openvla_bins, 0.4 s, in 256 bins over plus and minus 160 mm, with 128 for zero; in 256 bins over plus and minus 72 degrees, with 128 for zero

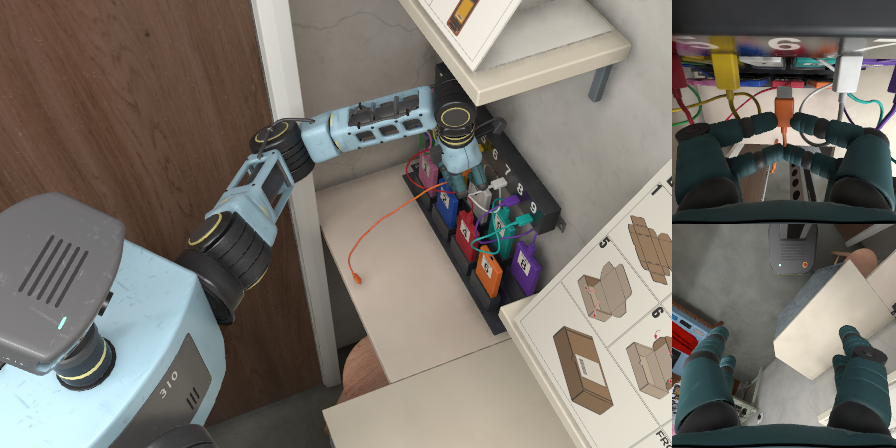R -86 311 619, 6 60 80, 49 -72 50, 112, tips 19 -66 131, 19 66 131, -19 66 131, -19 -66 131. L 229 -79 1234, 19 52 83, 36 75 -55, 9, tips 19 12 107, 19 -13 107, -19 -6 108, -19 5 107. Base. Camera 1240, -6 -60 -80

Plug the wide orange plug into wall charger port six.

128 128 128 128 128 128 255 128 128 128 128 128 128 128 128 128 128 128 128 135 126 129 127 128 128 0 128 128 128 128 128 128 128 128 128 128 128 128 128 128 128
